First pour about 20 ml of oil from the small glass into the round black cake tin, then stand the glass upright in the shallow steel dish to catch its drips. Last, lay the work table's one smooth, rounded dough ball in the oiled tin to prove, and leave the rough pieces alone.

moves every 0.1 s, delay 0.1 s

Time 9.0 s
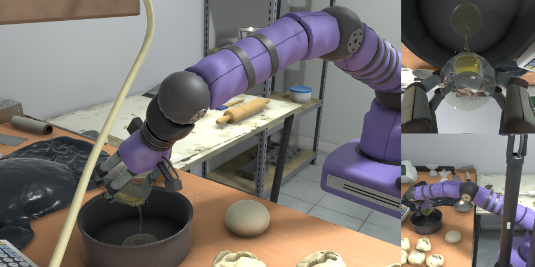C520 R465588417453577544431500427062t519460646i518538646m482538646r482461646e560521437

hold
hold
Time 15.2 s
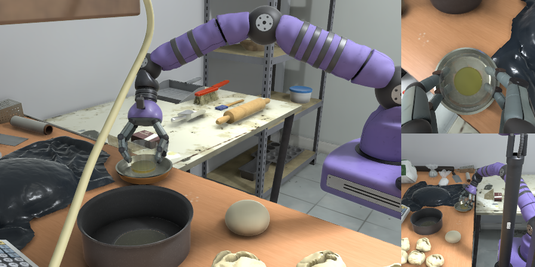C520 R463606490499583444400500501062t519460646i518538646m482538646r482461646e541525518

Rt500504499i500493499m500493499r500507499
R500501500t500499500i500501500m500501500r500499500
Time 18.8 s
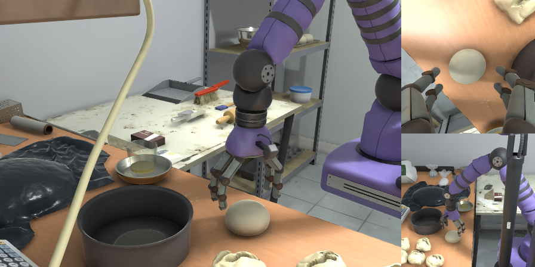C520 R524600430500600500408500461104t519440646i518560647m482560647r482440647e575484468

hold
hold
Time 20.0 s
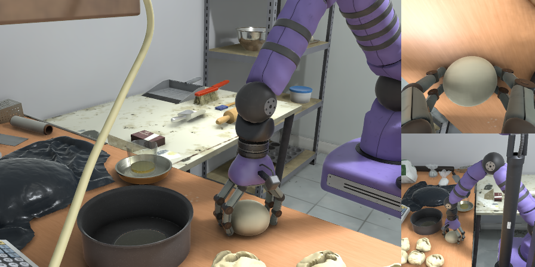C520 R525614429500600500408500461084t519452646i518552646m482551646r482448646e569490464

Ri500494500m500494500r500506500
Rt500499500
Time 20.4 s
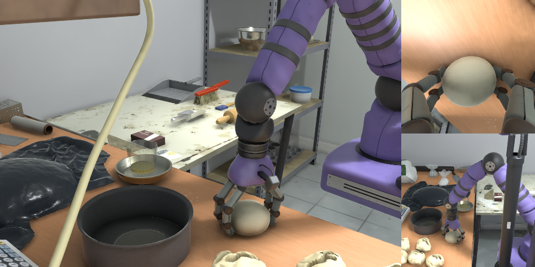C520 R525614429500600500408500461081t519453646i518550646m482549646r482450646e569490464

R501498501t500501500i500493501m500493501r500508501
R501493501t500505500i500487500m500487500r500514500
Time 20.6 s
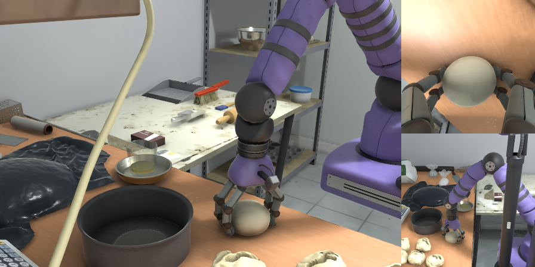C520 R525614429500600500408500461079t519454646i518549646m482547646r482452646e569490464

R500482500t500508500i500483500m500484500r500516500
R497472499t500509500i500484499m500485499r500515499
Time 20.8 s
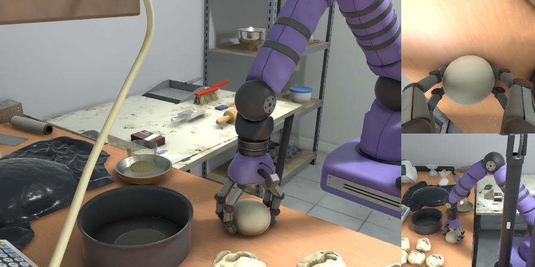C520 R525611429500600500408500461072t519456647i518543646m482541646r482457647e571489465

R492465497t500509500i500487499m500488499r500513499
R487462495t500508499
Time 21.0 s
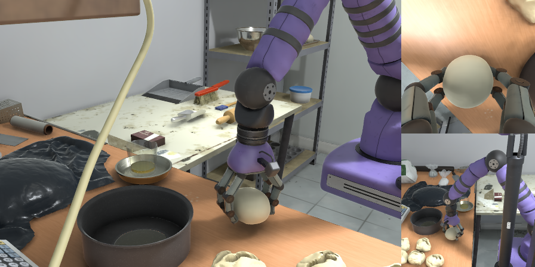C520 R524604429500600500408500461064t519458647i518539647m482537646r482461647e573486467

R483466494t500506499i500493499m500494499r500508499
R482474494r500506500
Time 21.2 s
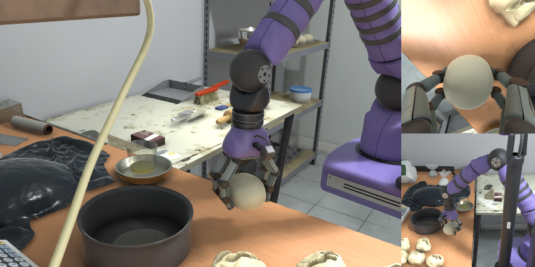C520 R520596428500600500408500461061t519461646i518538646m482536646r482462646e574485468

R485483495t500503500i500495500m500496500r500505500
R489490496i500496500m500497500r500504500
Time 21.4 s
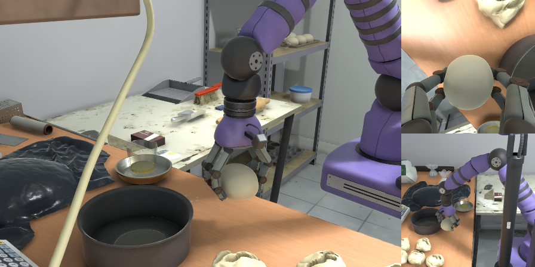C520 R517593427500600500408500461061t519461646i518538646m482536646r482462647e574485468

R494495498t500502500i500497500r500503499
Rm500497500
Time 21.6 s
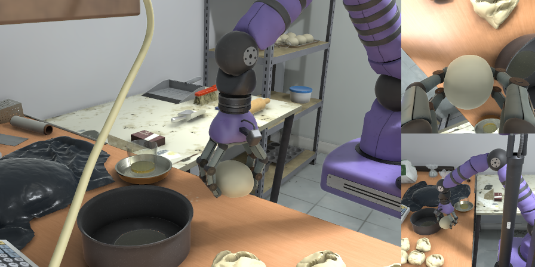C520 R515591426500600500408500461063t519460647i518539647m482537647r482462647e573486468

Rt500502500i500497500m500498500
Rr500503500
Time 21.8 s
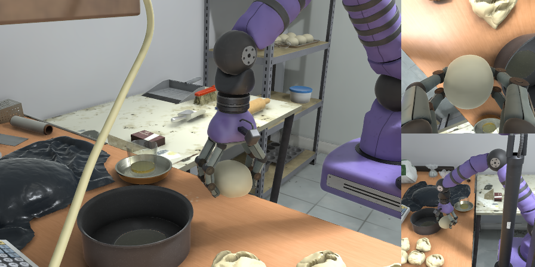C520 R515591426500600500408500461063t519460647i518539647m482537647r482461646e573486468

R499499499
R491499497500500501500t500502500
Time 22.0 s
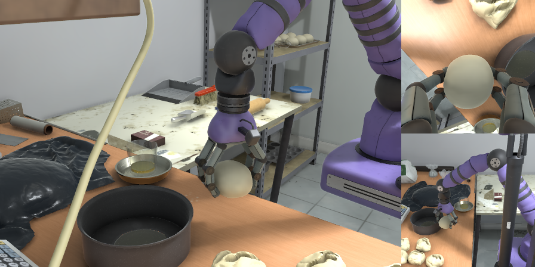C520 R515591426500600500408500461064t519460647i518540647m482538647r482461647e573486468

R480499493499501501500r500503500
R467499489498502502500
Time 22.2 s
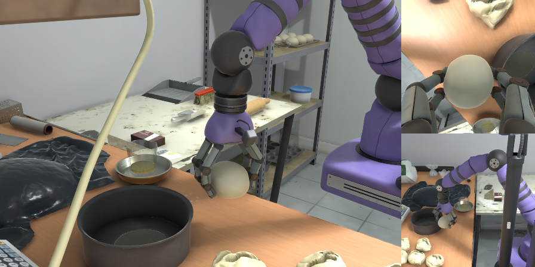C520 R510591424499600500408499461064t519460647i518540647m482538647r482460647e570488467

R458498486498503504500e480522487
R454498484498503505500e479525486
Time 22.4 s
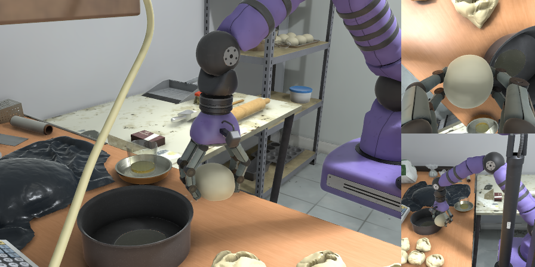C520 R501591421497600498407497463064t519460647i518540647m482538647r482460647e566493464

R453499482497503505500e476529487
R453503484497503504500e475533488
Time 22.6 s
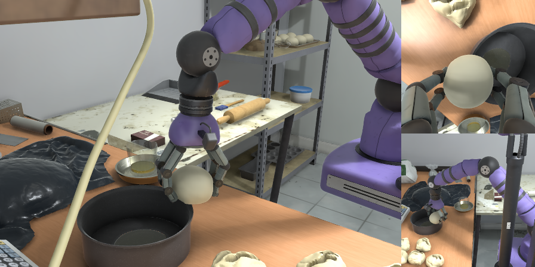C520 R490591417494600496406493466064t519460647i518540647m482538647r482460647e560500461

R455509485497503504500
R462521486
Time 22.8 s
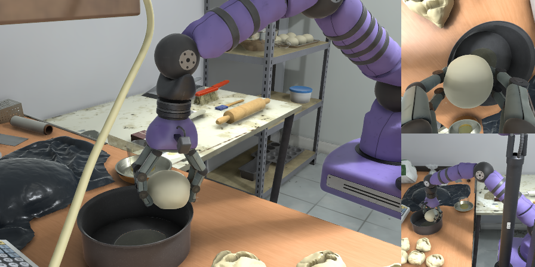C520 R483592415492600495406491467064t519460647i518540647m482538647r482460647e557504460

R472533490499501502500
R484538494
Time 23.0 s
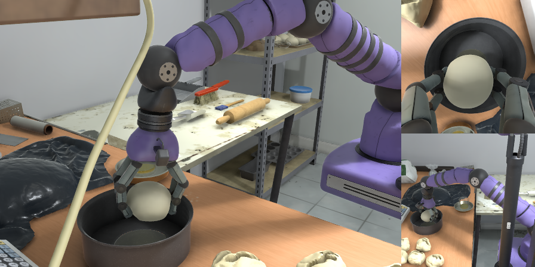C520 R474601411490599494406489469064t519460647i518540647m482538647r482460647e549518456

R493534497
R498524499
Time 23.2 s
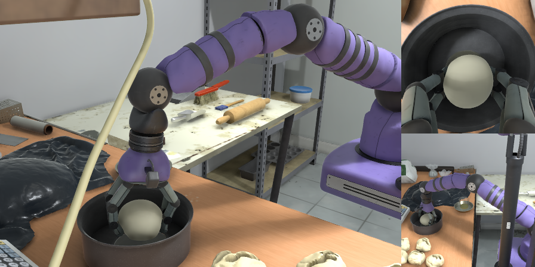C520 R472607411490599494406489469064t519460647i518540647m482538647r482460647e548521455

R500514500
R500505500
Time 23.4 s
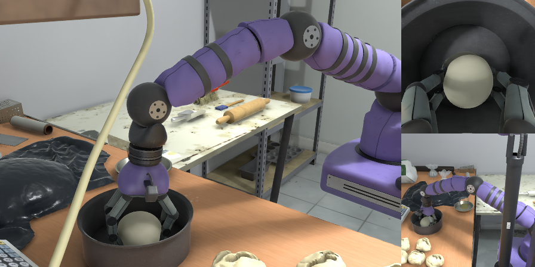C520 R472612411490599494406488469064t519460647i518540647m482538647r482460647e547524455

hold
hold
